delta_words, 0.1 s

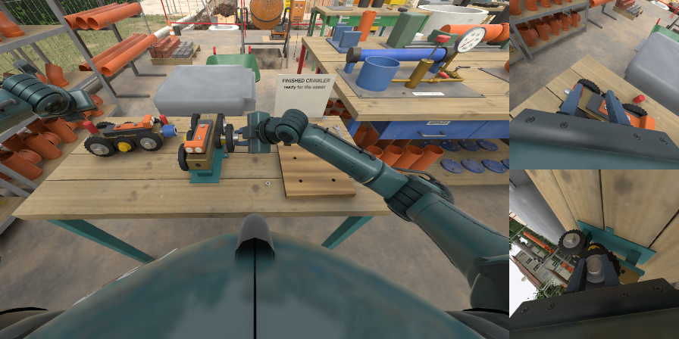R -49 354 430, -64 57 51, 2 68 -74, 26. L -544 291 495, -41 58 71, 87 1 49, 44. Base. Head 0 50. Camera 1296, 0 77 64, 100 0 0

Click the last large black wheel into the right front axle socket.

R left 2 away 1 tipaway 0 close 26 L right 0 B500500500
